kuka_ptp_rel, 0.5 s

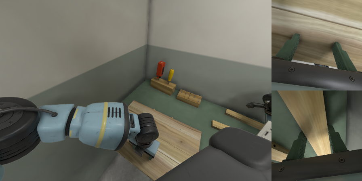R joints 109 105 -113 72 -104 72 132, 134 -822 21, -34 -27 -90, 41 -91 12, 45. L joints 120 -14 -112 94 92 -67 49, 327 -133 28, 0 0 -100, -84 -54 0, 70. Torso joints 407. Base. Head -25 40. Camera 188 -34 532, 69 -32 -64, -42 -91 0

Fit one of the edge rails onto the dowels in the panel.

R: PTP_REL {A1 -1.05, A2 4.82, A3 6.43, A4 7.40, A5 -3.24, A6 5.01, A7 1.10}
R: GRIP(35.1)
L: PTP_REL {A1 3.05, A2 1.62, A3 3.50, A4 3.08, A5 1.93, A6 -2.52, A7 0.69}
L: GRIP(70.0)
SET_base({forward 0.2, left -0.3, turn_left -0.01})
